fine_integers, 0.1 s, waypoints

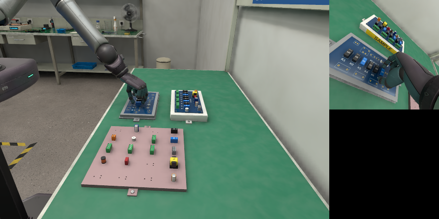R 488 271 27, 0 0 -100, 100 -2 0, 18, tips 15 25 124, 18 70 125, 6 44 65, -10 42 57, -22 41 52. Base. Camera 646 -589 422, -4 89 -45, 100 6 2
48782,27147,2672,22453,21935,44,1752,1489,2478,12414,1793,7012,12521,642,4450,6480,-1015,4194,5750,-2185,4105,5202,0,0,0

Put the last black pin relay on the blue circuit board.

49716,26023,5093,22459,21940,53,2086,1493,2170,12409,1513,7111,12516,643,4355,7149,-1016,3992,6109,-2133,3999,5670,13,-45,1
